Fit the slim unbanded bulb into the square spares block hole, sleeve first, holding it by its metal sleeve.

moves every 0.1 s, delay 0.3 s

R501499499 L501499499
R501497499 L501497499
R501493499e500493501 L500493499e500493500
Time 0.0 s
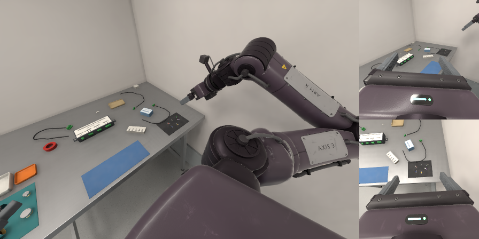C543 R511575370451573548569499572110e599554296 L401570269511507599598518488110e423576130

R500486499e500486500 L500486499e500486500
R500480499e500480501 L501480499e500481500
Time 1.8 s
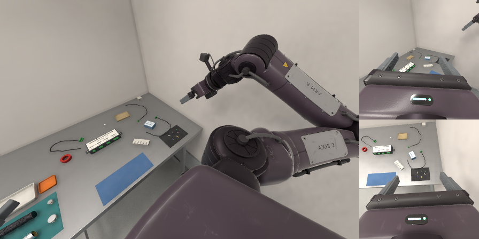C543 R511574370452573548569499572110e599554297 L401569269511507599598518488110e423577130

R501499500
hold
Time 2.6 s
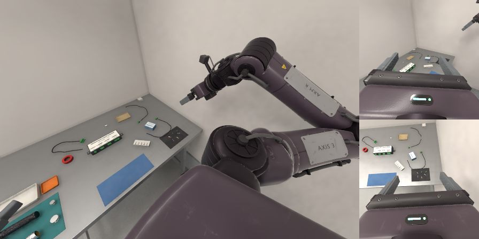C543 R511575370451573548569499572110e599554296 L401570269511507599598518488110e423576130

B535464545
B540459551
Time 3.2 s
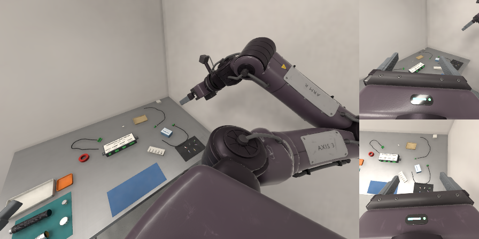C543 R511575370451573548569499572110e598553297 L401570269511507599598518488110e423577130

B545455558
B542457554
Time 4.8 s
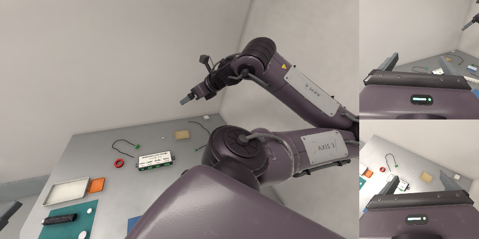C543 R511575370452573548569499572110e599553297 L401570269511507599598518488110e423576130

hold
hold
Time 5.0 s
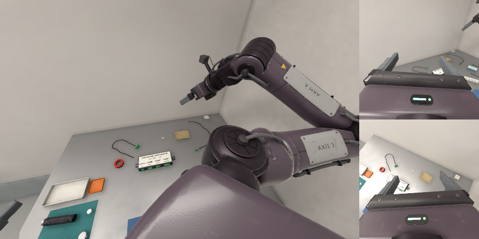C543 R511575370452573548569499572110e599553296 L401570269511507599598518488110e423576129

hold
R500502499498501501500
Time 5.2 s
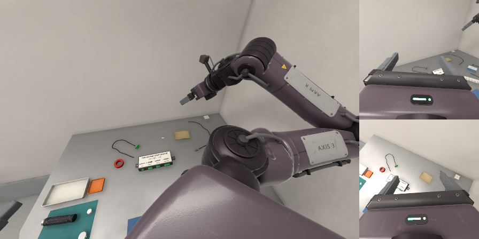C543 R511575370452573548569499572110e599553296 L401570269511507599598518488110e423576130

R499505498495502502500
R497507498493504503500
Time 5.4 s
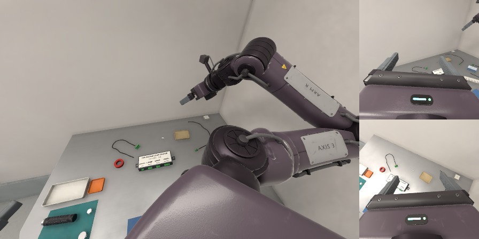C543 R511575370452573548569499572110e599553296 L401570269511507599598518488110e423576130

R497510497490506503500e499492507
R496513497487507504500e498488507
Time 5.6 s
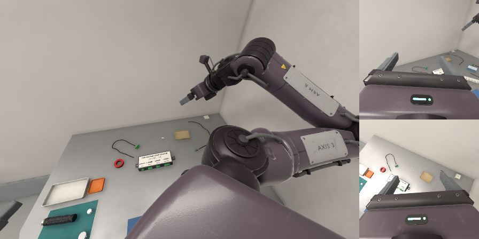C543 R511576370451574547570501571110e599553296 L401570269511507599598518488110e423576130

R495515496485509505500e498489508
R495519495482511505500e496488511
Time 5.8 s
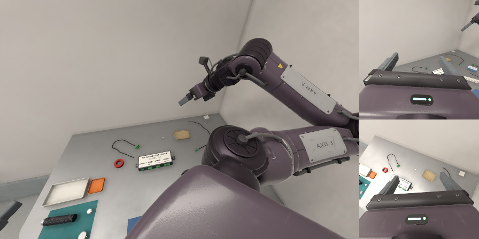C543 R510578369451576544573507568110e598553298 L401570269511507599598518488110e423576130

R496522494480513504500e495486513
R496525492477515504500e495487514
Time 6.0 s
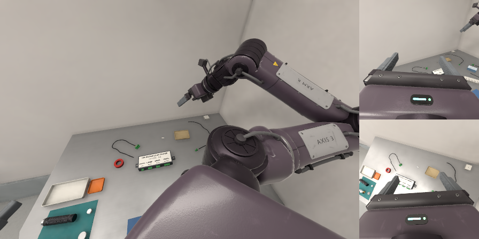C543 R508581369451579538576517563110e598550299 L401570269511507599598518488110e423576130

R497527490475517503500e494486515
R498529489474520502500e493487516
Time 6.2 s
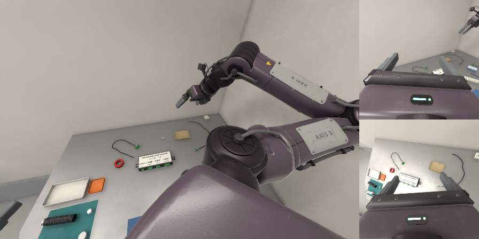C543 R508584368451581533579525555110e597548301 L401570269511507599598518488110e423576130

R500532488472522500500e492487518
R502534485470524498500e490487520
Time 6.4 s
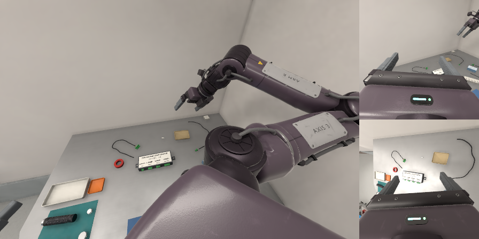C543 R506591366453586521585538536110e596545304 L401570269511507599598518488110e423576130

R504535484470526496500e489488520
R507537482470529493500e488489520
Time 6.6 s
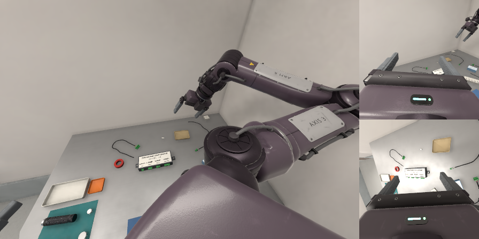C543 R506598364454588510589544513110e595542307 L401570269511507599598518488110e423576130

R511538479469530490500e487491521
R513538477469531488500e486492522
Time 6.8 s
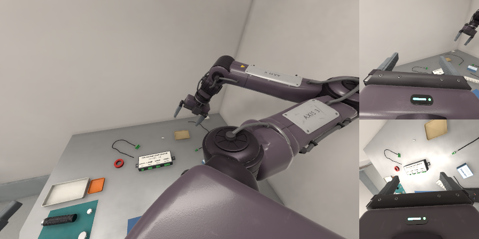C543 R506606361458590498590542486110e593539312 L401570269511507599598518488110e423576130

R517537476470532485500e486494521
R520537474470533482500e485496521
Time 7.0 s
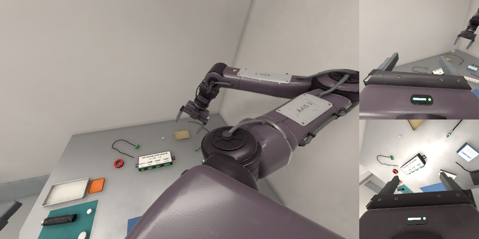C543 R508614357462591485586529458110e590537316 L402570269511507599598518488110e423576129

R523536472471534479500e484498521
R526534471473533477500e486500519
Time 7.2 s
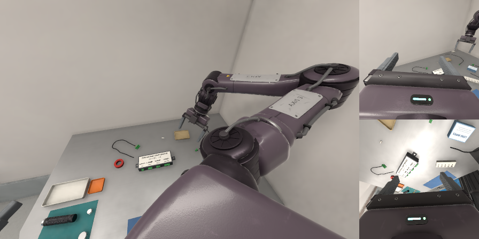C543 R511623352466590472575508434110e587535320 L402570269511507599598518488110e423576129

R530531469474532475500e486502518
R532529468475531473500e486504518
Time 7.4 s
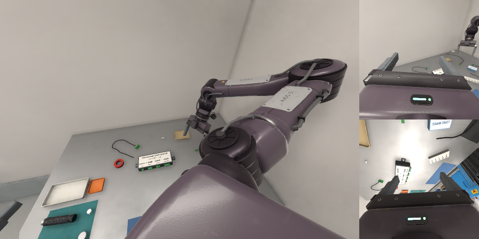C543 R516631346470587460555481418110e584534325 L402570269511507599598518488110e423576129

R534526468477530471500e484505518
R535522468478529470500e486507516
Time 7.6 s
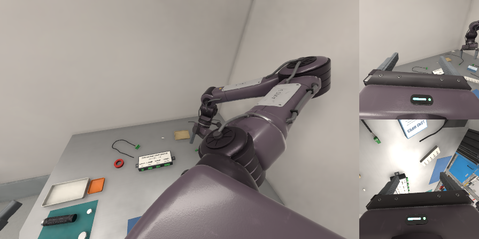C543 R522639340475583450528456414110e581534329 L402570269511507599598518488110e424576129

R536519468480527469500e488509514
R537516469482524469500e490509512
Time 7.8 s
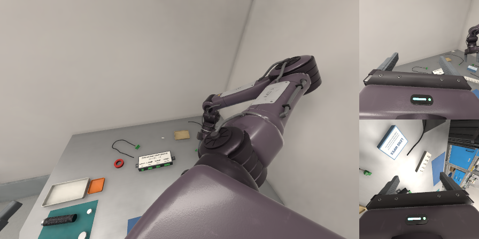C543 R529646333479577440496438422110e578535333 L402570269511507599598518488110e423576129

R537512470483523470500e490509511
R535509472485521471500e490509510
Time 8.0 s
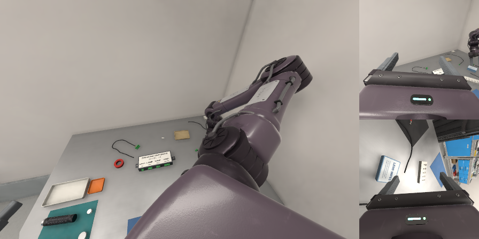C543 R537650326482571432465431437110e574536336 L402570269511507599598518488110e424576129

R534506473487518472500
R532504474488516473500
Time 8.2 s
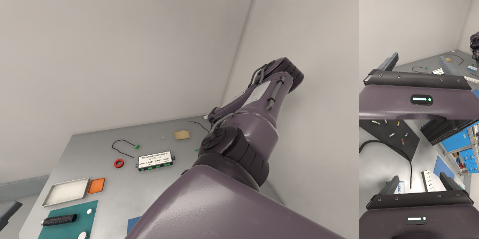C543 R545654320486565425439435455110e572538339 L402570269511507599598518488110e423576129

R530502477489514475500
R527500479490512478500
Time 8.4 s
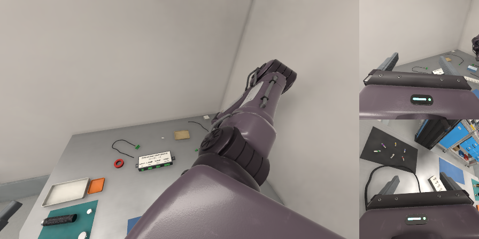C543 R551655315487561422424443469110e570540341 L402570269511507599598518488110e423576129

R524499482492510480500
R521499485494508483500
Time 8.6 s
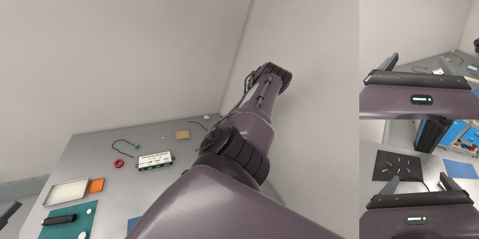C543 R560656309489555417408462487110e569542342 L402570269511507599598518488110e423576129

R517498487495507486500e495504504
R513498489496505489500
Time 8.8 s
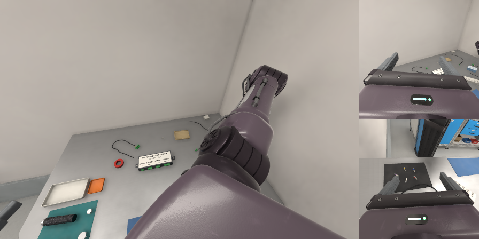C543 R566656305490550414403478498110e568544343 L402570269511507599598518488110e423576129

R509498492497503493500
R505499496499502496500
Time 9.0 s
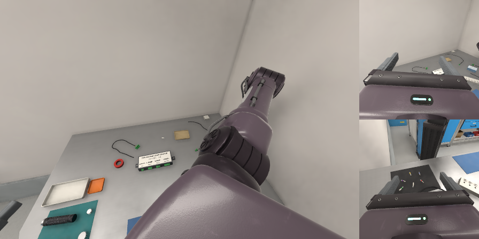C543 R569656302491548413401487503110e567546344 L402570269511507599598518488110e423576129

hold
hold
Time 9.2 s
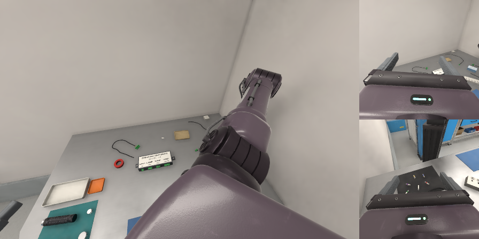C543 R572656300492546411400498508110e566547345 L401570269511507599598518488110e423576129

hold
hold
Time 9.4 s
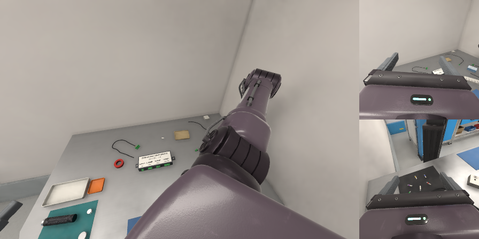C543 R573656299492546411400500509110e566547345 L401570269511507599598518488110e423576129

hold
R500499498
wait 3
R501511497500501500473
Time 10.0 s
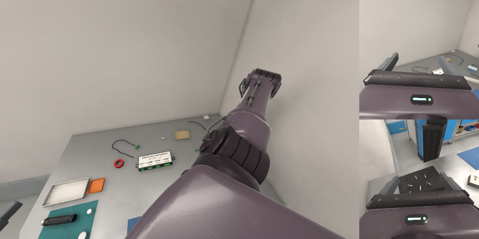C543 R573656299492546411400500509110e566547345 L401570269511507599598518488110e423576129

R501522496500501500460
R501527497500501500460
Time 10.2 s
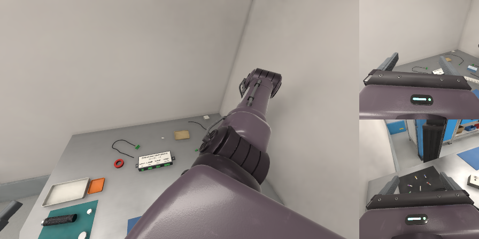C543 R573656299492546411400500509110e566547345 L401570269511507599598518488110e423576129

R501526498500500500460
R501518498
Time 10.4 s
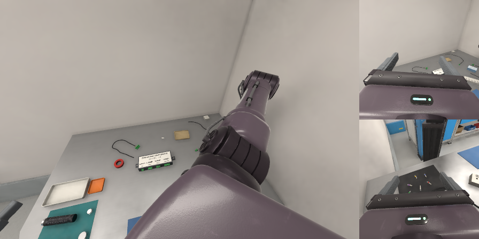C543 R573659299491545411401500510110e566548345 L401570269511507599598518488110e423576130

R500510499501500500460
R500504499501500500460
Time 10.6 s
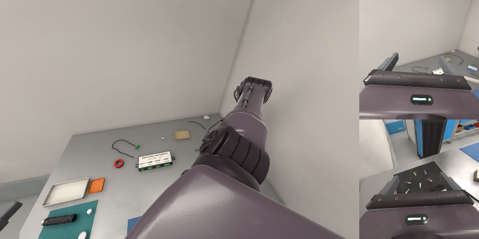C543 R573665298491545411401500511103e564554346 L401570269511507599598518488110e423576129

R501501499500500500460
R501500499500500500460
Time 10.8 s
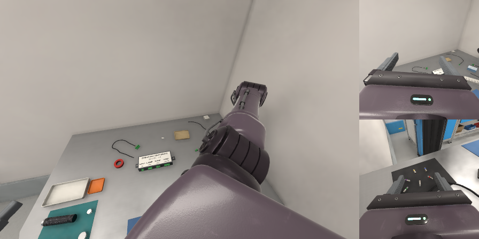C543 R573669298491545411401500510074e563558347 L401570269511507599598518488110e423576129

R501499499500500500460
R500499499500500500471
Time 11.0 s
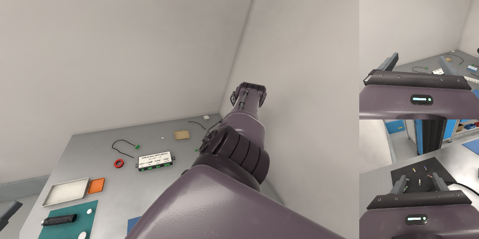C543 R573669298491545411401500510070e562559347 L402570269511507599598518488110e423576129

hold
hold
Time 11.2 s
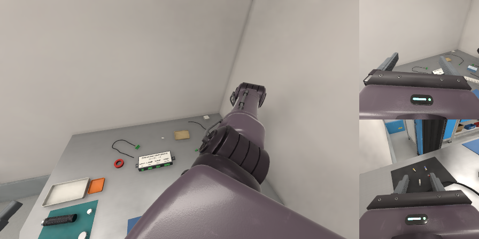C543 R573669298491545411401500510050e562559347 L402570269511507599598518488110e423576129

hold
hold
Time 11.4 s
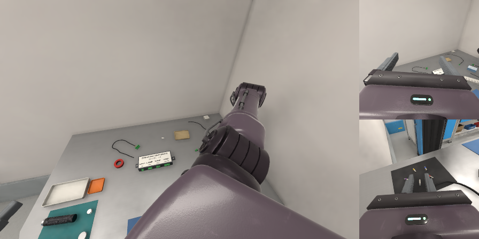C543 R573669298491545411401500510028e562559347 L401570269511507599598518488110e423576129

hold
R501503499501500500484
R501507500501499500500
R501508500
R500507499
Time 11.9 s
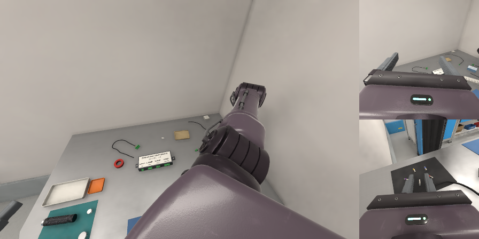C543 R573669298491545411401500510028e562559347 L401570269511507599598518488110e423576129

R501505499
R501504499
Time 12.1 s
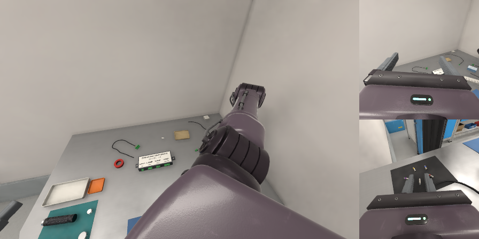C543 R574671298491545411400500510028e562560347 L401570269511507599598518488110e423576129

R500503499
R500504499501500500500
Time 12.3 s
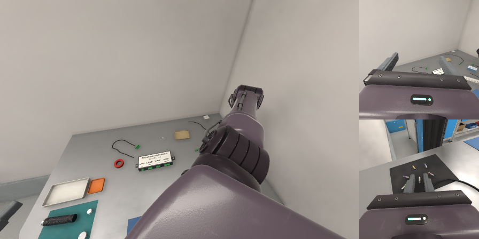C543 R573673298491545411400500510015e561562347 L401570269511507599598518488110e423576129

hold
hold
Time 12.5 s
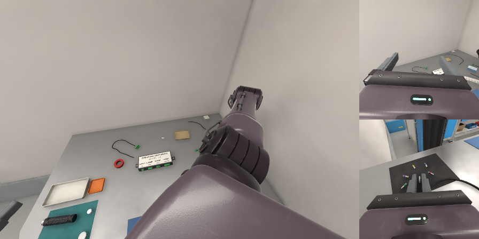C543 R574673298491545411400500510012e561563347 L402570269511507599598518488110e423576129

hold
R500502500
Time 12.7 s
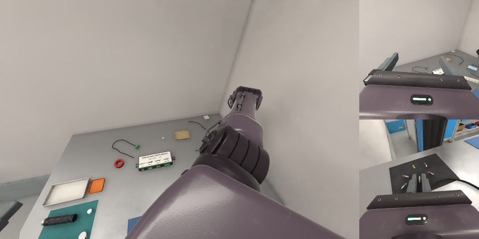C543 R574673299491545411400500510012e561563347 L402570269511507599598518488110e424576130

R500500500
R500499501
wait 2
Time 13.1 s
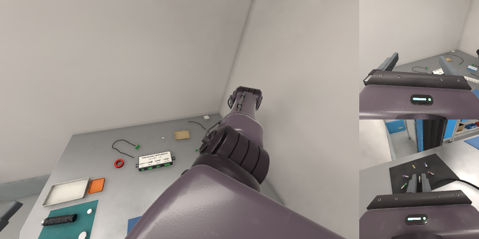C543 R574673299491545411400500510012e561563347 L402570269511507599598518488110e424576130

hold
R501500498500500500495
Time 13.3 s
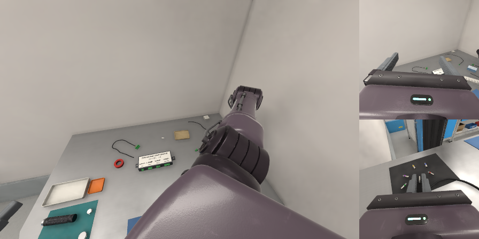C543 R574673299491545411400500510012e561562347 L402570269511507599598518488110e423576129

hold
hold
hold
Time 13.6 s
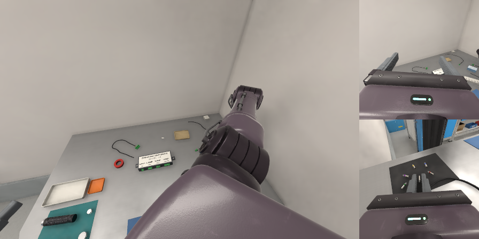C543 R573673299491546411400500510012e561562347 L402570269511507599598518488110e423576129

R500499499
hold
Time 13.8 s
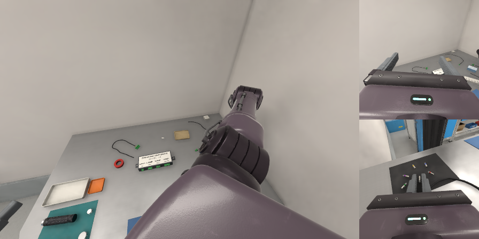C543 R574673299491545411400500510012e561562347 L402570269511507599598518488110e423576129

hold
hold
R500500499500500500497
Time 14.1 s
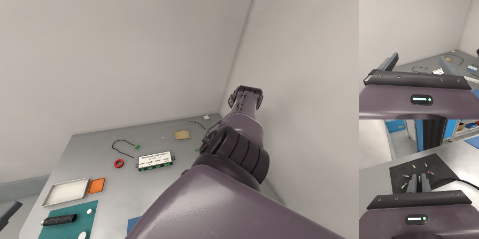C543 R574673299491545411400500510012e561562347 L402570269511507599598518488110e423576129

hold
R500500499501500500503
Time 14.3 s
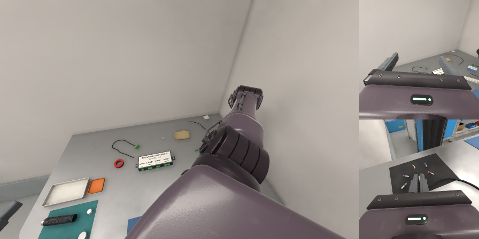C543 R574673299491546411400500510005e561562347 L402570269511507599598518488110e423576129

hold
R501499499500500500500
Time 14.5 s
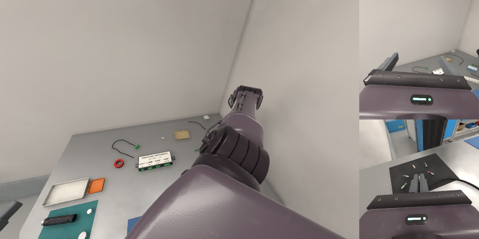C543 R573673299491545411400500510004e561562347 L402570269511507599598518488110e423576129

hold
hold
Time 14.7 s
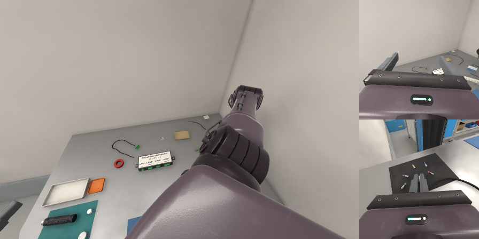C543 R573673299491546412400500510003e561562347 L402570269511507599598518488110e423576129

hold
R500496499
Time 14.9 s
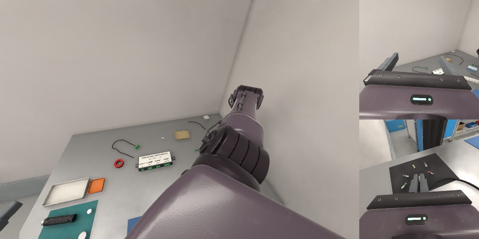C543 R574673299491546412400500510004e561562347 L402570269511507599598518488110e423576129

R500492499
R500485499
R501480499
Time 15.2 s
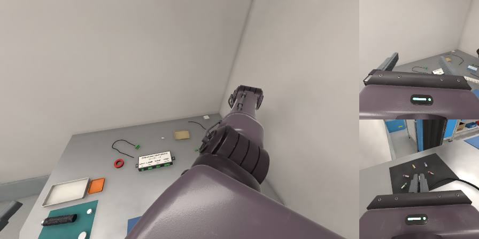C543 R574673299491546411400500510004e561562347 L402570269511507599598518488110e423576129

R501481499
R500485499
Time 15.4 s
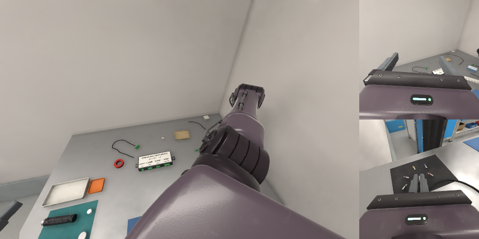C543 R573671299491546411400500510004e562561347 L402570269511507599598518488110e423576129

R500491499
hold
